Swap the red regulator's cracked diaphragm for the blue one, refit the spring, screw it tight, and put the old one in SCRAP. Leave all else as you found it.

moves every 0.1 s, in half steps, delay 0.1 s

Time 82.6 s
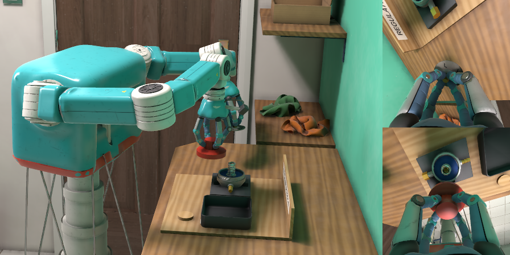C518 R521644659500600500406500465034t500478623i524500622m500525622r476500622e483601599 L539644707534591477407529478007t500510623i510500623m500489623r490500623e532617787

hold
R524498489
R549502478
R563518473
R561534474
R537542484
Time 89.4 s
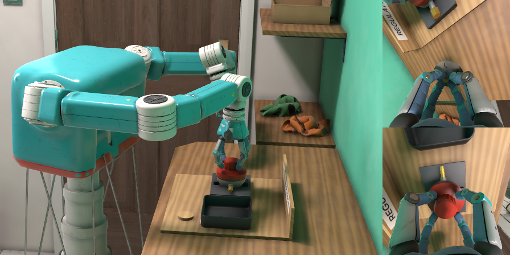C518 R534656653499600499438500578051t500468623i532500623m500532623r468500623e485609601 L539644707534591477407529478007t500510623i511500623m500489623r490500623e532617787

R498496501502396499500 Lm502513493
R498496501501402502500 Lm502513493
R498498501500440500500 Lm502513493
R498498501500478500500 Lm502513493
Lm502513493
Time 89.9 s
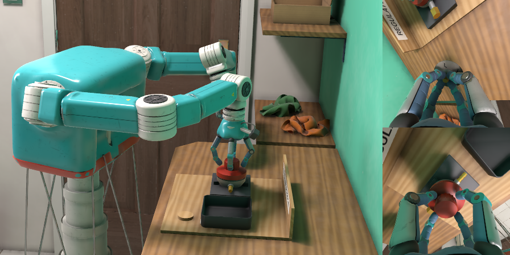C518 R534656653500600500401500514051t500468623i532500623m500532623r468500623e485608601 L539644707534591477407529478007t500510623i511500623m500489623r490500623e532617786

Lm502513493
Lm502513493
Lm502513493
Rt500508500i492500500m500492500r508500500 Lm502513493
R498496501500502500500t500512500i489500500m500488500r511500500 Lm502513493
R500496500500504500500t500511500i489500500r511500500 Lm502513493
R498498501500504500500t500506498i491500497m500491497r509500497 Lm502513493
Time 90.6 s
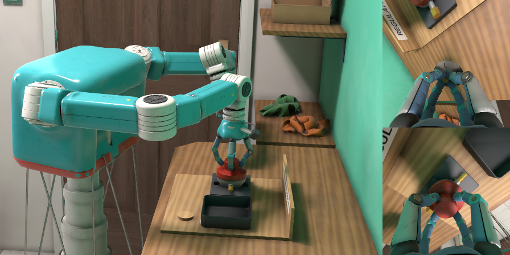C518 R534656653500600500401500515037t500474624i526500623m500525623r474500623e485609601 L539644707534591477407529478007t500510623i511500623m500489623r490500623e532617787

R498500501499512498500t500516491i477500487m500477487r523500487 Lm502513493
R498502501500524500500t500526483i465500475m500465475r535500475 Lm502513493
R498500501500548500500t500527483i464500474m500464474r536500475 Lm502513493
R498498501499578498500i465500476m500465476r535500476e500496500 Lm502513493
R498498501499596498500 Lm502513493
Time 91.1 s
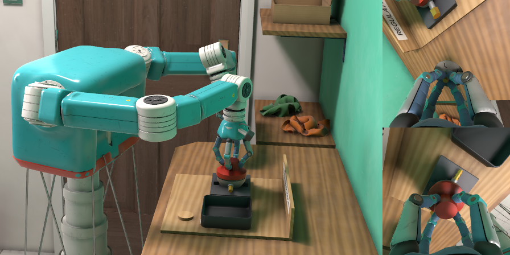C518 R534657653500600500409500542034t500476622i524500622m500523622r477500622e485609601 L539644707534591477407529478007t500510623i511500623m500489623r490500623e532617787

R498498501499602498500 Lm502513493
R498498501500604500500 Lm502513493
R497498499499604498500e499494498 Lm502513493
R497498499499602498500 Lm502513493
R497496499499602498500 Lm502513493
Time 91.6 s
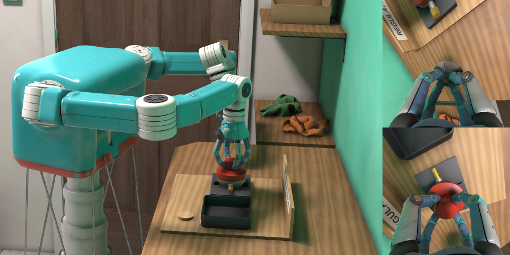C518 R534657653500600500482500598034t500476622i524500622m500523622r476500622e485608601 L539644707534591477407529478007t500510623i511500623m500489623r490500623e532617787

R497496499500602500500 Lm502513493
R496496499499602498500 Lm502513493
R496496499499604498500 Lm502513493
R496496499500602500500e500496500 Li486500492m502513493
R496496499500602500500 Lm503513493
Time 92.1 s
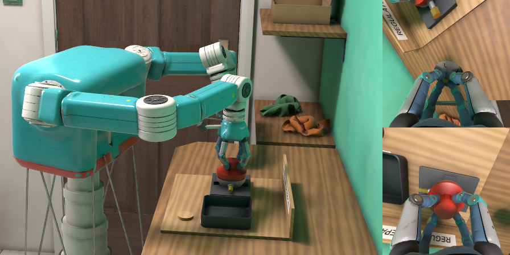C518 R535657653500600500570500572034t500476622i524500622m500523622r476500622e485609601 L539644707534591477407529478007t500510623i511500623m500489623r490500623e532617786

R496496501497602499500 Lm503513493
R496496501497602499500 Lm503513494
R496496501499604498500 Lm503513494
R496496501499602498500e500496500 Lm503513493
R496496501499602498500 Lm503513493
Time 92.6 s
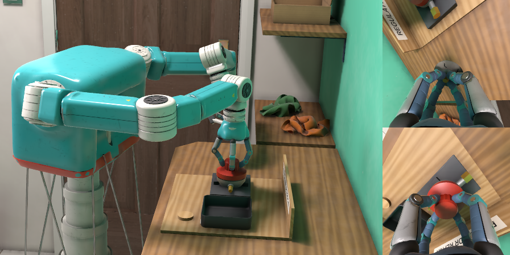C518 R535657653500600500599500484034t500476622i524500622m500523622r476500622e485609601 L539644707534591477407529478007t500510623i510500623m500489624r490500623e532617787

R496496501499604498500 Lm503513493r513500493
R496496501500602500500 Li487500493m503513493
R496496501500602500500e500496500 Lm503513493
R496496501499602498500 Lm503513493
R496496501499602498500 Lm503513493
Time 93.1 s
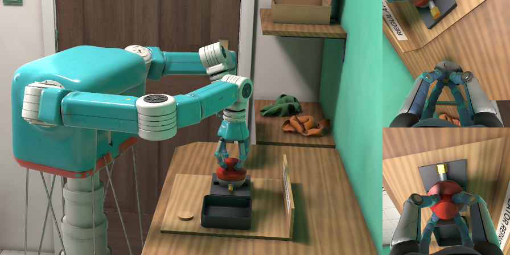C518 R535657653500600500543500410034t500476622i524500622m500523622r477500622e485608601 L539644707534591477407529478007t500510623i510500623m500489624r490500623e532617787

R496496501499602498500 Lm503513493
R496496501499580498500 Lm503513493
R496494501500538500500 Lm503513493
R496494501500510500500 Lm503513493
Lm503513493
